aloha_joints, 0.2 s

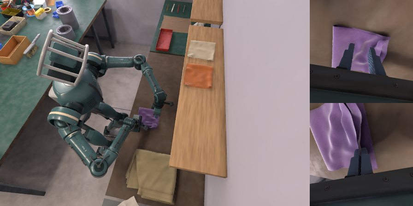R joints 76 41 -92 117 68 -59 82, 418 -45 804, 21 40 -89, 0 -91 -41, 2. L joints 92 14 -97 71 100 -84 -124, 516 25 854, -9 -8 -99, 0 -100 8, 30. Torso joints 305. Base. Camera 598 -537 1929, -9 52 -85, 99 17 0
[1.599, 0.237, -1.686, 1.239, 1.750, -1.459, -2.156, 0.27, 1.331, 0.707, -1.606, 2.045, 1.186, -1.036, 1.436, 0.02, 0.305, 0.000, 0.000, 0.000]

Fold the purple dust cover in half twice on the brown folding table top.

[1.599, 0.251, -1.681, 1.251, 1.750, -1.455, -2.160, 0.27, 1.330, 0.707, -1.606, 2.045, 1.186, -1.036, 1.436, 0.00, 0.305, 0.000, 0.000, 0.000]
